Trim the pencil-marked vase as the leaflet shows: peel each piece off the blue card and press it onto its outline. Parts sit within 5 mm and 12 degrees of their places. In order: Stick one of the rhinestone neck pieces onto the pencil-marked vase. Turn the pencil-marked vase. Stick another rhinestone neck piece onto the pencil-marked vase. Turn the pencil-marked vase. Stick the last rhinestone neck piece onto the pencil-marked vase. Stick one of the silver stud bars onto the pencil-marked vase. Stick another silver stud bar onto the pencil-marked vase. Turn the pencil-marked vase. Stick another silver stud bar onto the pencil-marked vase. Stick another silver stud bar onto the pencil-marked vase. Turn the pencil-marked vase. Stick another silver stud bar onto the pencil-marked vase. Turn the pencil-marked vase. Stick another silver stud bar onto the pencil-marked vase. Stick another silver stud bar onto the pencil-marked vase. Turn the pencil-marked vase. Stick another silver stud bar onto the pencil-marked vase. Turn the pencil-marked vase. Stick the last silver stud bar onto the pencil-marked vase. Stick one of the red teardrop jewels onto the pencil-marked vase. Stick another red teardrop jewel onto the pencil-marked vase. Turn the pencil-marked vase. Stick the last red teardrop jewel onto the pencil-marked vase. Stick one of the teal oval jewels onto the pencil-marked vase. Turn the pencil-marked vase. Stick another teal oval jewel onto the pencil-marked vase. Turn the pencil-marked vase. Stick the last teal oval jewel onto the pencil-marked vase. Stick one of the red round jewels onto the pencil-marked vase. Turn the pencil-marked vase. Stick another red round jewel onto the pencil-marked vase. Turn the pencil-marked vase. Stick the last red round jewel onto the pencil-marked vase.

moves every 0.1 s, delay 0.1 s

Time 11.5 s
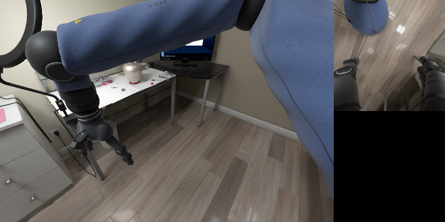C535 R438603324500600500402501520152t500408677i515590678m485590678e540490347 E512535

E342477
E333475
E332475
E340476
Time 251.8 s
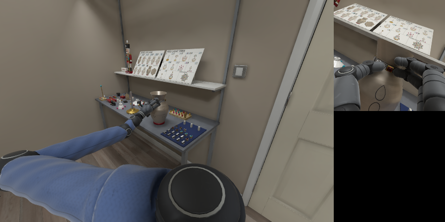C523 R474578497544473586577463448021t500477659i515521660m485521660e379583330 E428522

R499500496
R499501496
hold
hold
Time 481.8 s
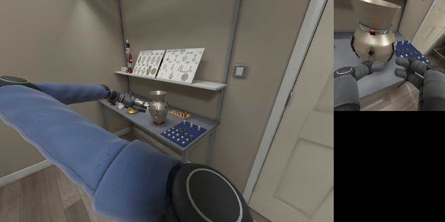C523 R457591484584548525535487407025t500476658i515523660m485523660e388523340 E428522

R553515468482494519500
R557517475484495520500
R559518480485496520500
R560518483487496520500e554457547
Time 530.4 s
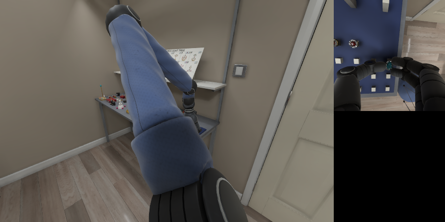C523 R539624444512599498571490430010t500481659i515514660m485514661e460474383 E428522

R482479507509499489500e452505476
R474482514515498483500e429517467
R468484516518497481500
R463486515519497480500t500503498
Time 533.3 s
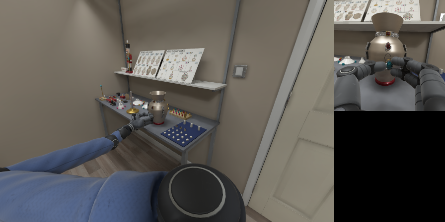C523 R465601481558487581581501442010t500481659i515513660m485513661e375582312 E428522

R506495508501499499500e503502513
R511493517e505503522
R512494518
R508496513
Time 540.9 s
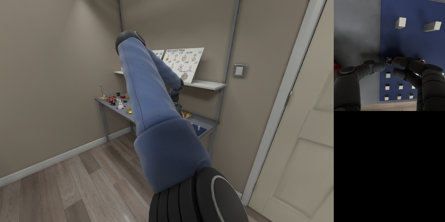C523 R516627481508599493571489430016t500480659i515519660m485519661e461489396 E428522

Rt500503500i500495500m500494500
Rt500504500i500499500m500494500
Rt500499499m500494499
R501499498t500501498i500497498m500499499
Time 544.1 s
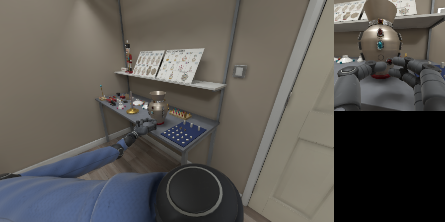C522 R470612479556483581583506444007t500482659i515515661m485509660e378594315 E428522

R498499502502500498500
R500498499501500499500
hold
hold
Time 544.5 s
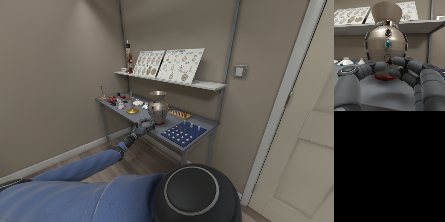C522 R467614483556473579582503443007t500482659i515515661m485509660e380601317 E428522

R501498499
hold
R502498499
hold
hold
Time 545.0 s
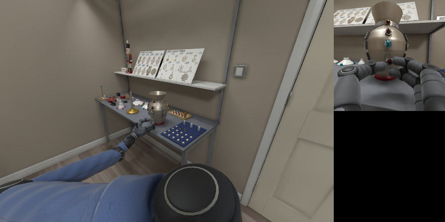C523 R467614483555473579582503443007t500482659i515515661m485509660e380601317 E428522

hold
R504495508
R507494516501500499500
R509494517
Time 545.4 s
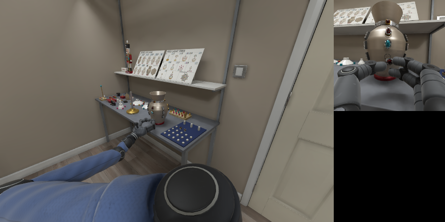C522 R467614484555473579582503443007t500482659i515515661m485509660e380601318 E428522

R507495512
R506494508
R504495505
R502497502
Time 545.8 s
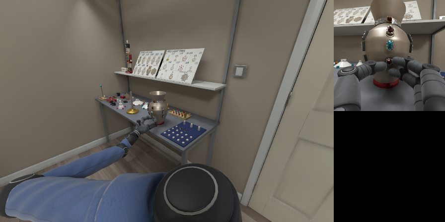C523 R470612490555472578582503443007t500482659i515516661m485509660e382603324 E428522

hold
hold
R501498499
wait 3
R502498500t500502499i500498499
R502498500501500501500t500501500i500499500
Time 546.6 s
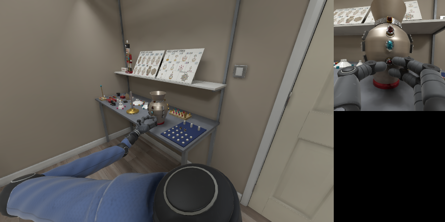C523 R470612491555472579582503443007t500482659i515516661m485509660e383603324 E428522

R502498500t500499500i500501500m500501500
R502498500500500500500t500497500i500503500m500503500
R500499496t500495500i500504500m500505500
R497501491t500493500i500507500m500509500
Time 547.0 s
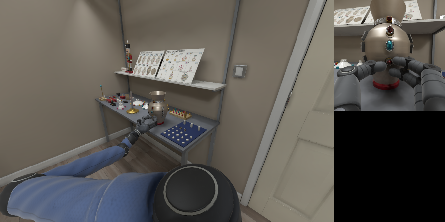C523 R471612491555472579582503443010t500481658i515517660m485510660e383603325 E428522

R492503484t500494500i500505500m500511500
R490504480t500498500i500503500
R493503485
hold
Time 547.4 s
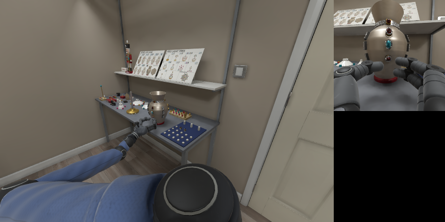C523 R468613486555472579582503444024t500475659i515523660m485520659e381604319 E428522

R501498499500500500500
hold
hold
hold
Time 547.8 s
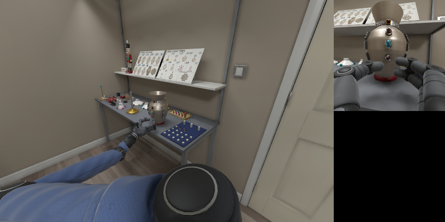C523 R467614484555472579583503444024t500476659i515523660m485522660e381604317 E428522

hold
R500499499
hold
hold
R500498499
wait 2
R497496498497500505500t500492500i500508499m500508500e494479501
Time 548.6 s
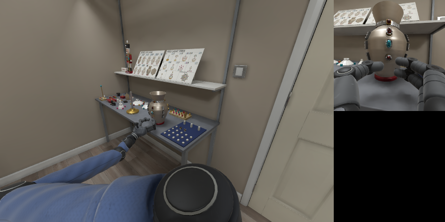C523 R467614484555472579583503444024t500476659i515523660m485522660e381604317 E428522

R492494497494499511500t500486504i500516506m500517507e488458499
R488489496492499517500t500483513i500518516m500519517e485438498
R487489496489500520500t500475517i500524516m500525516e486426498
R486485497488500521500t500474512i500526510m500526510e489414500
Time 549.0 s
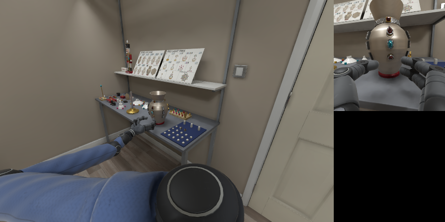C523 R464613484557485581582510444052t500463664i515537668m485537668e377589316 E428522

R486484498487499521500t500473505i500526503m500526503
R488482499487499521500t500474501i500528501m500528501
R490482499486500520500t500479500i500521500m500521500
R491480500486500520500e515411514
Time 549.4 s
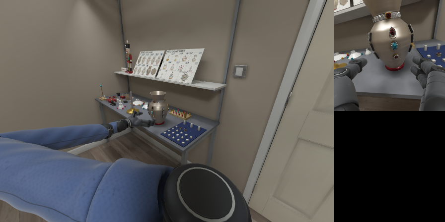C523 R458608483555519581577526441128t500425677i515575679m485575679e374554316 E428522

R492477501485500520500t500494499e522411517
R494475502485500519500t500498500e529414521
R494474502485501518500
R496471503485501518500t500501500e537428524
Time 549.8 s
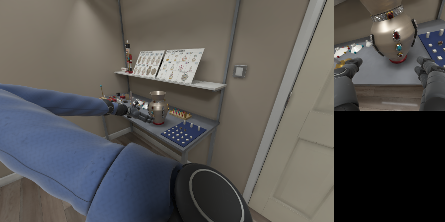C523 R454600484546549574569533435144t500416677i515582678m485582678e382519321 E428522

R497469505484501518500t500501500e543431528
R501465507483502518500
R503463508482503518500
R507459510482504518500
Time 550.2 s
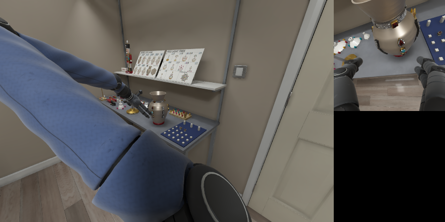C523 R453591486535571562560534428143t500417677i515582678m485582678e399489330 E428522

R510455513481505517500
R514452516481506517500e588448552
R518451519481508516500e593459555
R524453521481510514500e592474558
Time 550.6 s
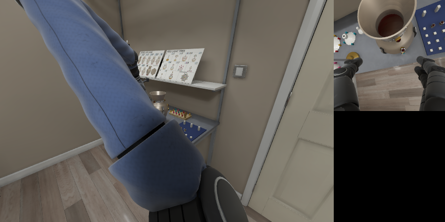C523 R456572491516592535545525414143t500417677i515582678m485582678e429464346 E428522

R528457522482511512500e587490561
R533466524485513510500e585501561
R538475526487515508500e586510559
R539486526489515507500e580517554
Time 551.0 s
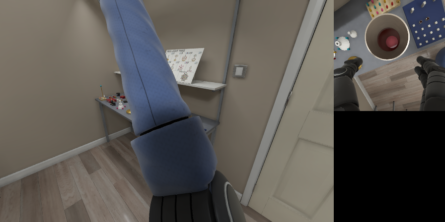C523 R465557499506599513530511405143t500417677i515582678m485582678e464456366 E428522

R536497523492514505500
R526504516495511503500
R512503506498506501500
R503499500
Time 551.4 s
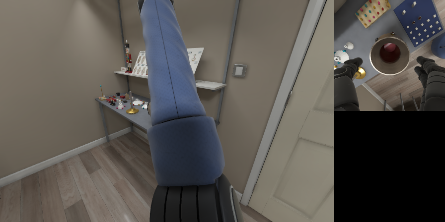C523 R479556508499600500510500401143t500417677i515582678m485582678e489461382 E428522

hold
hold
hold
hold
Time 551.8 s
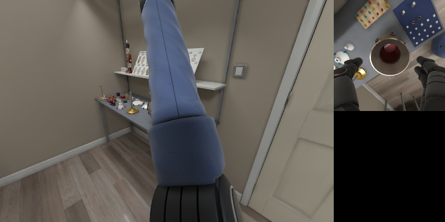C523 R479556508500600500510500400143t500417677i515582678m485582678e490462383 E428522

R501499499
R501499499
hold
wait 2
R501512496
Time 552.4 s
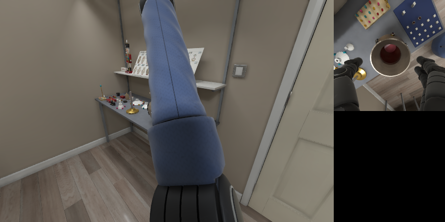C523 R479556508500600500510500400143t500417677i515582678m485582678e490462383 E428522

R500526495500501499500
R500528496
R500519498500500500500
R502508498
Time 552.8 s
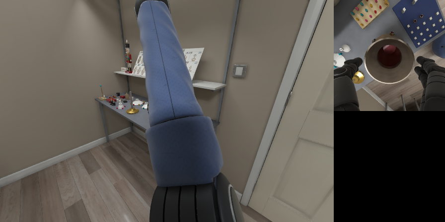C523 R479565507501600500509500400143t500417677i515582678m485582678e486464384 E428522

hold
hold
hold
hold
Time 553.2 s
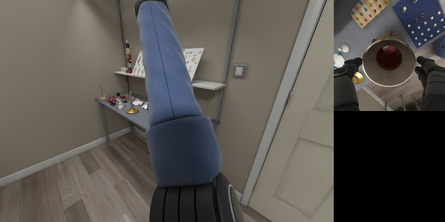C523 R479567507500600500509500400143t500417677i515582678m485582678e485464384 E428522

hold
hold
R500497498
hold
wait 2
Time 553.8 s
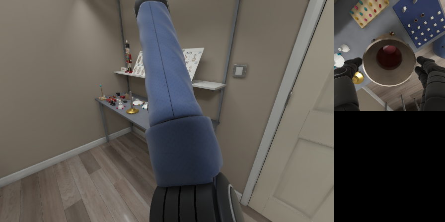C523 R479567507500600500509500400143t500417677i515582678m485582678e485464384 E428522

Rt500504500i500496500m500496500
Rt500512500i500488500m500489500
Rm500489500
Rt500508500i500489500m500489500
Rt500496501i500502500m500502500
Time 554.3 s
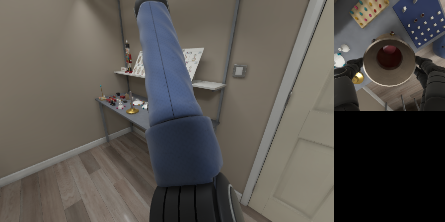C523 R479567507500600500509500400123t500426676i515571678m485572678e485464384 E428522

Rt500502502i500499501m500499501
Rt500510503i500495502m500495502
Rt500514503i500490502m500490502
Rt500514502i500487501m500487501
Rt500516501
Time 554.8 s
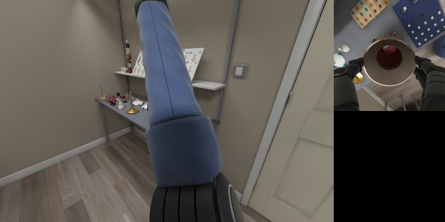C523 R479567507500600500509500400122t500425678i515569679m485570679e485464384 E428522

Ri500489500
R501498499m500490500
R501497499m500490501
R501496499
R501495498
R501493498
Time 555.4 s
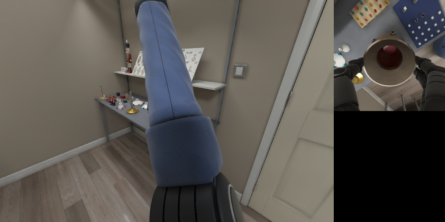C523 R479567507500600500509500400121t500426677i515569678m485570678e485464384 E428522

R501492498500499500500
R501492498500495500500
R500493498500489500500
R500494498500481500500
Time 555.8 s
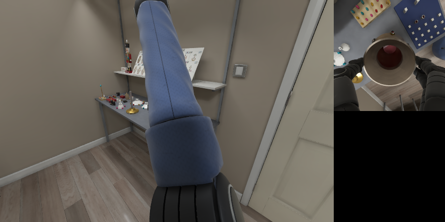C523 R480566507500600500514500401121t500426677i515569678m485570678e485464383 E428522

R500495499500473500500
R500495499500466500500
R501495498500461500500
R501495498500459500500
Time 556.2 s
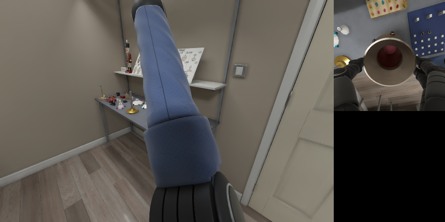C523 R479566507500600500547500412121t500426677i515569678m485570678e483466385 E428522

R501495498500458500500
R500495498500458500500
R500495498500459500500
R501495498500459500500
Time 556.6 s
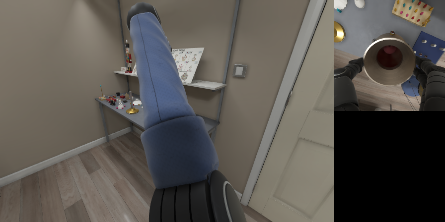C523 R479566507500600500592500462121t500426677i515569678m485570678e477471387 E428522

R502495498499460500500e503516514
R501496498499464500500e508510511
R501495498500469500500e511505508
R501495497500477500500e510506507
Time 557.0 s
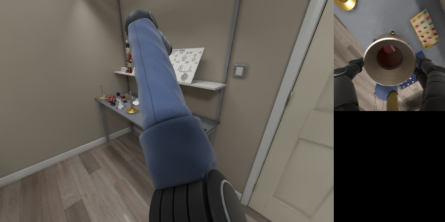C523 R479566507500600500599500516121t500426677i515569678m485570679e475474390 E428522

R501495498500485500500e507508508
R501497498500493500500
R501498498
R501498498
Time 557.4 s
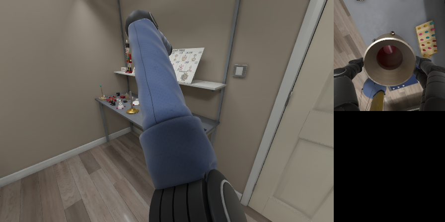C523 R479566507500600500594500535121t500426677i515569678m485570678e475475390 E428522

R501497498
hold
R501498498
R500499498
hold
R501500498
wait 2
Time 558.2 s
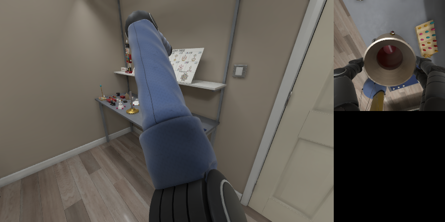C523 R479567507500600500594500535121t500426677i515569678m485570678e474475391 E428522

hold
Rt500507501i500494501m500494501
Rt500499500i500500501m500500501
Rt500499500i500501500m500501500
R501499498t500498500i500502500m500502500
R501493498t500497500i500503500m500503500
R501484498t500494500i500509500m500508500
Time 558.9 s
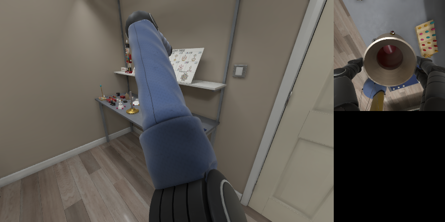C523 R479567507500600500594500535126t500424677i515572678m485572678e474475391 E428522

R500474498i500510500m500509500
R500471498m500505500
R501480498i500501500
hold
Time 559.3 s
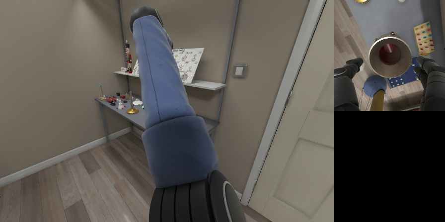C523 R479558507500600500594500535142t500418677i515583678m485581678e479472390 E428522

hold
Ri500499500
R502497496t500505500i500496500m500497500
R511493489499504504500t500512500i500488500m500489500
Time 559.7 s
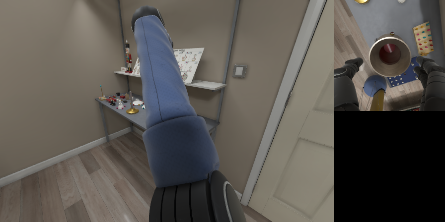C523 R479558507500600500594500535140t500418677i515581678m485581678e481472390 E428522

R523489479498510508500i500488500m500489500
R538491466496517512500t500508500i500489500m500489500
R546496454494521513500t500504500i500488500m500489500
R547510449493524512500t500504500i500488500m500489500e535475481
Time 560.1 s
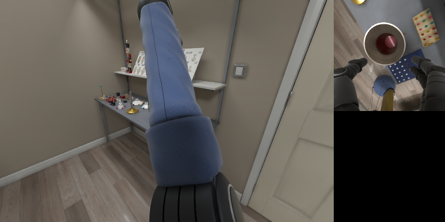C523 R490555497487599497598513518114t500430677i515567678m485568678e488464385 E428522

R542523449492524509500t500505500i500488500m500489500
R536537453491523505500t500508500i500488500m500489500
R532546459491522501500t500509500i500488498m500489500
R528554466492521496500t500509499i500488492m500489496
